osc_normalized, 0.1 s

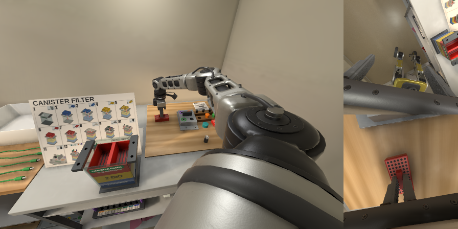R 488 -506 51, 0 0 -100, -72 69 0, 11. L 362 178 417, 0 0 -100, 0 -100 0, 110. Base. Head -54 38. Camera 91 -70 506, 46 -64 -61, -81 -59 0

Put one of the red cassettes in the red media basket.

[-0.005, 0.006, 0.050, 0.000, 0.002, 0.014, 1.00, 0.000, 0.000, 0.000, 0.000, 0.000, 0.000, -1.00, 0.000, 0.000, 0.000, 0.000, 0.000]
